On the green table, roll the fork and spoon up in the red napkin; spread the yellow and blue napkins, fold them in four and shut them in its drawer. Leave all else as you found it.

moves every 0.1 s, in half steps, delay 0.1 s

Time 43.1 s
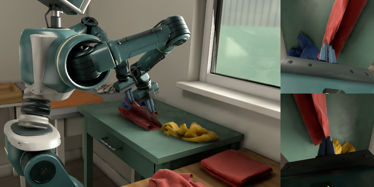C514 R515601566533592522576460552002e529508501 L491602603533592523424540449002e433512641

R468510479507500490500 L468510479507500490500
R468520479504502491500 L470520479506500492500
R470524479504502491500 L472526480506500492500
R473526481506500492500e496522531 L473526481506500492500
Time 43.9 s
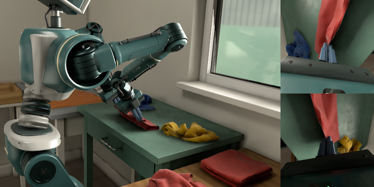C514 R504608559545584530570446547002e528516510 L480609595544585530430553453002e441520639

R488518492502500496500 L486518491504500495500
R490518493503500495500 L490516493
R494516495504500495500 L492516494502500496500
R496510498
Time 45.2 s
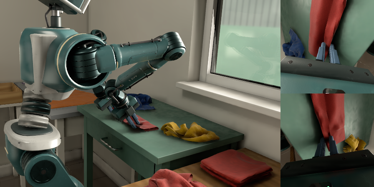C514 R500614556547582532568443546020e528523515 L476614593547582533432557454020e444528637

R500496500 L498498499
R494490495 L493490497
R486482491 L486482491
R481474489 L482474487
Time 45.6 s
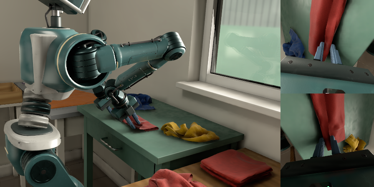C514 R499613556547582532568443546020e528522514 L475613592547582533432557454020e444527637

R481470489497500501540 L483470490497500501516
R488470497494500508540 L486468498494500508500
R495472506489500515540 L490468513491500516500
R498472514487500518540e498456471 L488468525487500518500
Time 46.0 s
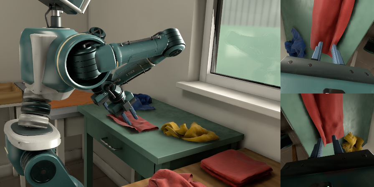C514 R496607554544584530570446547038e528516512 L472607591544585530430553453036e440521640

R498472523486500520540e497458474 L486468535484500519500
R497474530486500520533 L484470545484500519500
R497476534488500521500 L485472551486500520500
R497482534488500521500 L485478552486498520500e412490528
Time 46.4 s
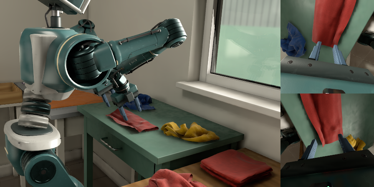C514 R496601559532592521576462552074e527509507 L469600599532592522423538448036e421513648

R499488535487500518500 L485486551484500519500e414510529
R499496535488500516500 L487494547483502514500e418522526
R501500536491500514500 L490500546481502507500
R504504535492500512500 L492502545480502504500e424532518
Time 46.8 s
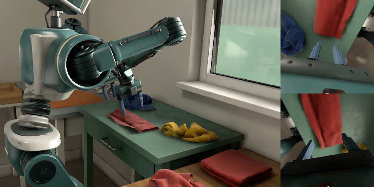C514 R495599567519597513581477555084e527510509 L466598609520597510420523445036e403516653

R503504537492500512500 L494502546480502504500e432540513
R504506539492500512500 L493502548480502504500
R506508540492500512500 L494502550481502502500
R507510543492500512500 L496502551481502502500
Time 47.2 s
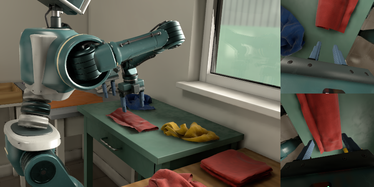C514 R496600574511599507582487556084e526514514 L465598619518598496418512443036e390523655

R506514545492500512500 L496504551480502504500
R507518547492500512500 L496504551480502504500
R509520544493500510500 L497504549483502503500
R505512527 L498502532488502501500
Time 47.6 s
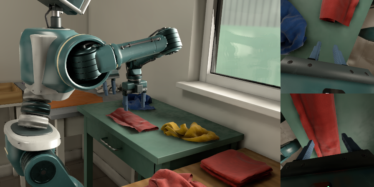C514 R497603584502600501583498556084e525521521 L464599630515597482418502443036e384526655

R501504512499500502500
L500500500
hold
R501504498
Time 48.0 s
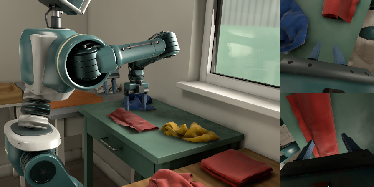C514 R498604586500600500583500556084e524522522 L464599633515597478417500444036e384527655

R502526496
R500548496
R500552496
R501542498
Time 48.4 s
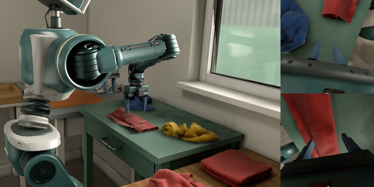C514 R498610586500600500583500556084e525526523 L464599633515597479417500444036e384527655

R501530498
R501522498
R500514500
R500510500
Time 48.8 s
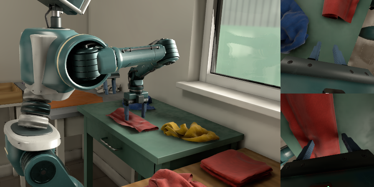C514 R498616585500600500583500556084e525529523 L464599633515597479417500444036e384527655

hold
hold
hold
R502500501500500500495
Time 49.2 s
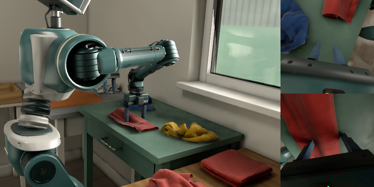C514 R498617586500600500583500556084e525530523 L464599633515597479417500444036e384527655

hold
R500500500500500500496
Re497490503
R500500500500500500495 Le500498500
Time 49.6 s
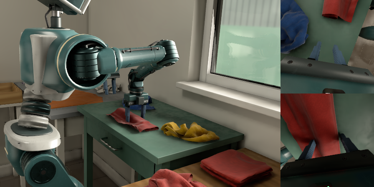C514 R498617586500600500583500556075e525530523 L464599633515597479417500444036e384527655

hold
R500500500500500500497
R498502499
R497500501500500500495
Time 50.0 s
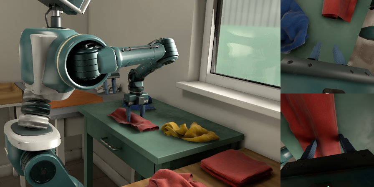C514 R498617586500600500583500556067e524528524 L464599633515597479417500444036e384526655

hold
R500500500500500500495
hold
hold
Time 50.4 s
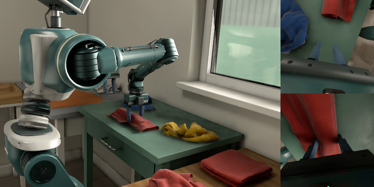C514 R498617586500600500583500556057e524528524 L464599633515597479417500444036e384526655

hold
R500500500500500500495
hold
R500500500500500500497
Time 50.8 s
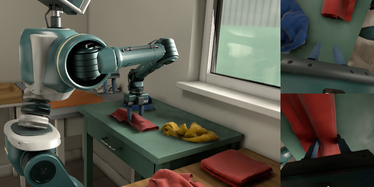C514 R498617586500600500583500556052e524528524 L464599633515597479417500444036e384526655

hold
hold
hold
R500500500500500500495
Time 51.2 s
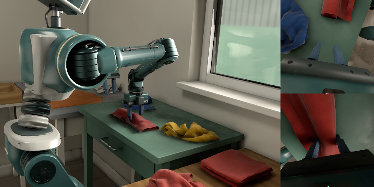C514 R498617586500600500583500556049e524528524 L464599633515597479417500444036e384526655

hold
R500500500500500500497
hold
hold
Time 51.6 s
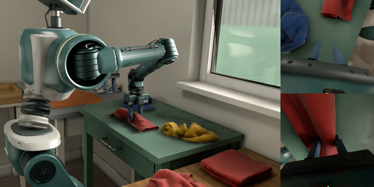C514 R498617586500600500583500556042e524528524 L464599633515597479417500444036e384526655

hold
R500500500500500500495
hold
R500500500500500500496
hold
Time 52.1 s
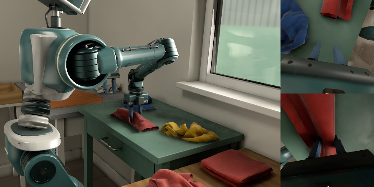C514 R498617586500600500583500556033e524528524 L464599633515597479417500444036e384526655

hold
hold
R500500500500500500495
hold
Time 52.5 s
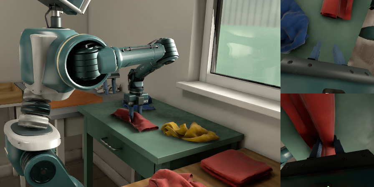C514 R498617586500600500583500556028e524528524 L464599633515597479417500444036e384526655

R500500500500500500497
hold
hold
hold
R500500500500500500495
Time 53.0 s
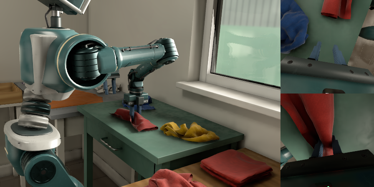C514 R498617586500600500583500556025e524528524 L464599633515597479417500444036e384526655

hold
R500500500500500500495
hold
hold
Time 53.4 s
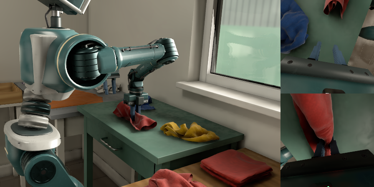C514 R498617586500600500583500556015e524528524 L464599633515597479417500444036e384526655

hold
R500500500500500500495
hold
R500500500500500500497
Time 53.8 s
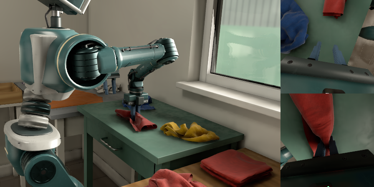C514 R498617586500600500583500556012e524528524 L464599633515597479417500444036e384526655

hold
R500502500500500500497
R500502500500500500497
R500502500500500500497
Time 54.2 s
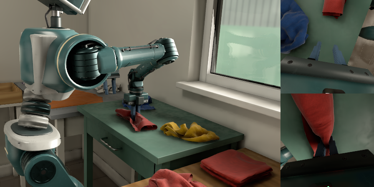C514 R498617586500600500583500556012e524528524 L464599633515597479417500444036e384526655

R500502500500500500497
R500502500500500500497
R500502500500500500497
R500502500500500500497
R500502500500500500497
R500502500500500500497
R500502500499500502497
R500502500499500502497
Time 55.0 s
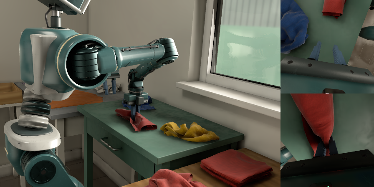C514 R498617586500600500583500556012e524528524 L464599633515597479417500444036e384526655

R500502500500500500497
R500502500500500500497
R500500500500500500497
R501490498503500497497
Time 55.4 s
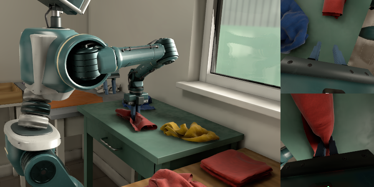C514 R498617586500600500583500556012e524528524 L464599633515597479417500444036e384526655

R502480501504500495497
R504472502505500494500
R505470503503500493500
R505470503503500493497
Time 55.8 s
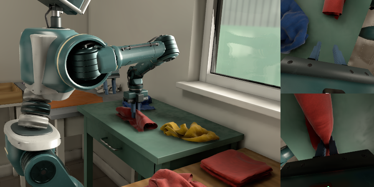C514 R499612586504600503583495556011e524524523 L464599633515597479417500444036e384526655

R506470505506500492500
R513470506511500485497
R520468509515500476500
R527468513520500472500
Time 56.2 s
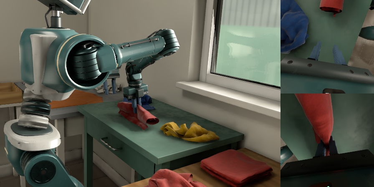C514 R501606587515598510582482555011e523518522 L464599633515597479417500444036e384526655

R532468517521498470500
R541470517519500469500
R546468519519500469500
R552466522521500470500
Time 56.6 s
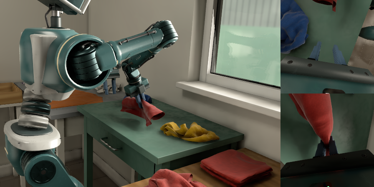C514 R509600591536590524574457551011e521511522 L464599633515597479417500444036e384526655

R550468521520500472500
R534478513513500482500
R511492505503500493497
hold
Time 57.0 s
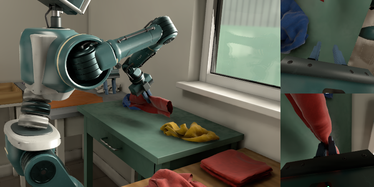C514 R516595594548582532568442546008e521509521 L464599633515597479417500444036e384526655

hold
hold
hold
hold
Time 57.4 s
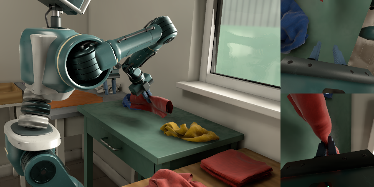C514 R516595594548582532568443546008e520509521 L464599633515597479417500444036e384526655

hold
hold
hold
R500500500
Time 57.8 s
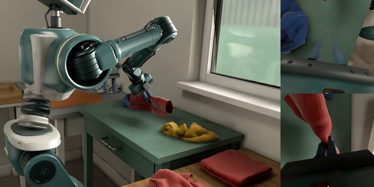C514 R516595594548582532568443546008e520509521 L464599633515597479417500444036e384526655

hold
hold
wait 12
R533500520503500497500
R564500538504500495500
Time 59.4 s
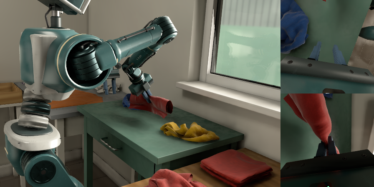C514 R518595595548581533567442546008e521510521 L464599633515597479417500444036e384526655

R579500543503500493500
R577500538503500493500e501514507
R573502534506500492500
R570502530506500492500
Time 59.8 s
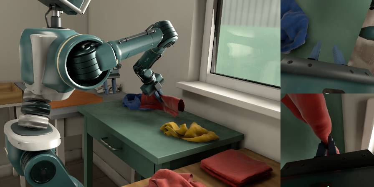C514 R534596604552578535564437544008e522514522 L464599633515597479417500444036e384526655

R566502524505500494500
R561502520505500494500e511528496
R560504512505500494500e516534490
R558506507503500495500e514532489
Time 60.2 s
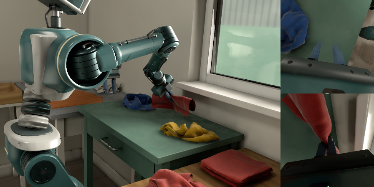C514 R548596608555574538561433542008e524520522 L464599633515597479417500444036e384526655

R560506499502500496500e511522490
R557508496502500496500
R558510489502500496500
R556512484503500497500e515522478
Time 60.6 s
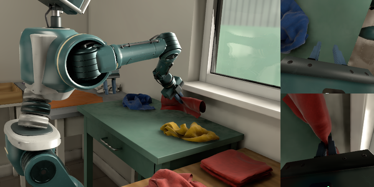C514 R560598608557573538560431541008e526524520 L464599633515597479417500444036e384526655

R551512480503500497500e518528471
R546510477502500496500e517528473
R543508474e513514471
R544508467e513508473
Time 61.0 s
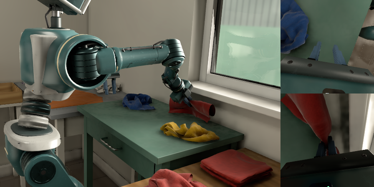C514 R569600604558571539559430540008e529528515 L464599633515597479417500444036e384527655

R542508462e512500470
R536508464
R529508470
R519512478
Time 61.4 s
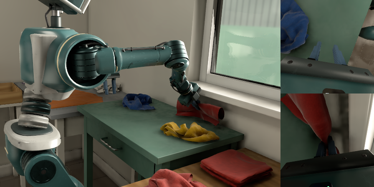C514 R577602596558571540559429540008e531529510 L464599633515597479417500444036e384526655

R509512486
R501514494
R494518495
R489522495
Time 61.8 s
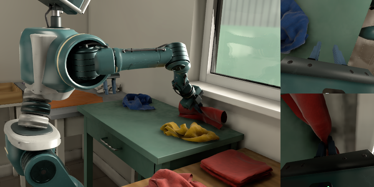C514 R579605594559571539559429540008e532531507 L464599633515597479417500444036e384526655

R488522492
R488520492
R490518493498500504500
R488518492495500506500
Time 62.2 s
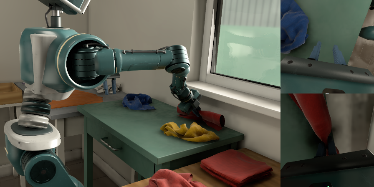C514 R576610592558572539559430540008e532533507 L464599633515597479417500444036e384526655

R486514491494500508500e503512495
R484514491493500510500e503514488
R487514490493500510500
R486512491493500510500
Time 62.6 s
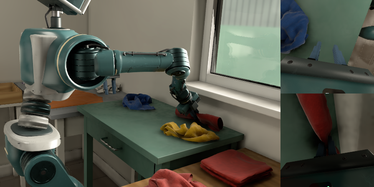C514 R574612590553577536563436543008e533535505 L464599633515597479417500444036e384526655

R484516491491500514500
R484520488487500518500
R483522485484500521500
R484518488485500522500
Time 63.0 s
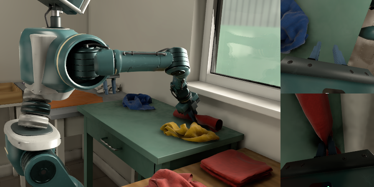C514 R571615588545584530570446547008e532535506 L464599633515597479417500444036e384526655

R488510492491500516500
hold
hold
hold
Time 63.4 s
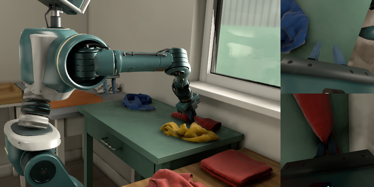C514 R569616587539588527573453550008e532535507 L464599633515597479417500444036e384526655

hold
R500500500494500508517
R501496498488500516540
R500492500486500520540
R500490500487500518532
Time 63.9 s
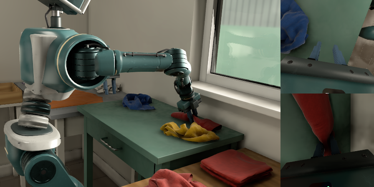C514 R569615587531593521577463552027e531536509 L464599633515597479417500444036e384526655

R500494500492500512500
R500498500
R498496499499500502500
R498490499497500501500
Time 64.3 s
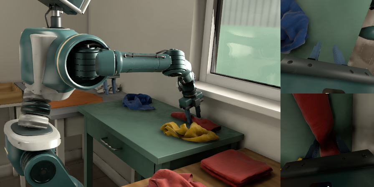C514 R569614587525595517579470554050e531537511 L464599633515597479417500444036e384526655

R498482499497500503500
R496476498
R494470495498502504500
R492466494
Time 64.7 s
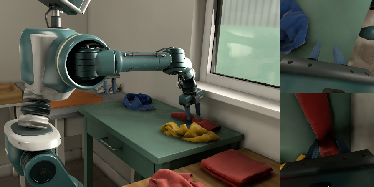C514 R568610587524596516579472554050e531535511 L464599633515597479417500444036e384526655

R490464493498500504500
R488464492498500504500
R483464485494500508500
R476464480492500512500
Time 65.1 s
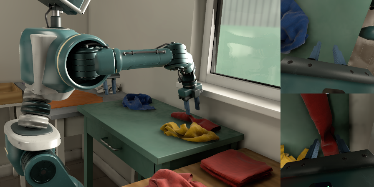C514 R565602585520597513580476554050e532530508 L464599633515597479417500444036e384526655

R465460471491500514500
R458456463491500514500
R450454455491500514500
R451456453491500514500e503464460
